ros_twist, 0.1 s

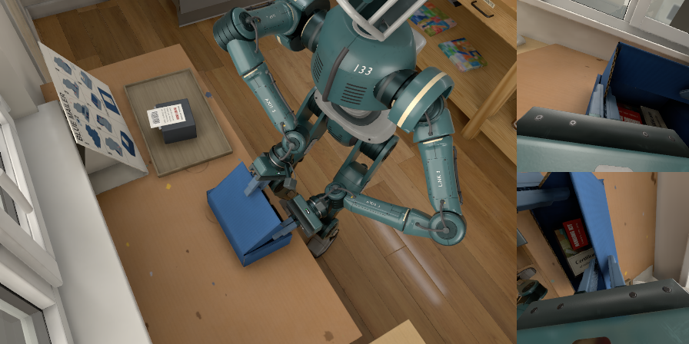R 457 30 152, 54 -14 -83, 80 -22 55, 19. L 477 151 95, 97 -20 -16, -19 -98 7, 2. Base. Camera 880 406 1156, -40 -35 -85, -72 69 6

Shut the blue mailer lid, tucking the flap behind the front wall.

right_twist: {linear: {x: 0.000, y: 0.000, z: 0.000}, angular: {x: 0.00, y: 0.00, z: 0.00}}
right_gripper: {position: 0.018}
left_twist: {linear: {x: 0.002, y: -0.013, z: -0.001}, angular: {x: 0.00, y: 0.00, z: 0.00}}
left_gripper: {position: 0.000}
cmd_vel: {linear: {x: 0.000, y: 0.000}, angular: {z: 0.00}}
